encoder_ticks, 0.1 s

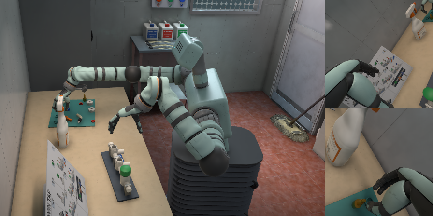R joints 93 33 -50 38 99 -70 1, 764 -131 88, 0 0 -100, 79 61 0, 24, tips 12 21 104, 20 57 105, 5 58 105. L joints -10 101 71 120 137 -113 76, 406 365 329, -1 0 -100, -100 0 1, 81, tips 13 10 103, 18 -89 104, 3 -90 105. Torso joints 127. Base. Camera 347 1303 973, -5 -86 -50, -100 1 8
3109,2423,1477,2485,3179,1247,2062,24,12,21,104,20,57,105,5,58,105,1934,3195,2857,3408,3609,760,2910,81,13,10,103,18,-89,104,3,-90,105,127,0,0,2048

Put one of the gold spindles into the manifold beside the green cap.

3101,2427,1477,2497,3175,1252,2065,25,13,20,104,20,57,105,5,58,105,1934,3196,2857,3408,3609,760,2910,81,13,10,103,18,-89,104,3,-90,105,127,0,0,2048
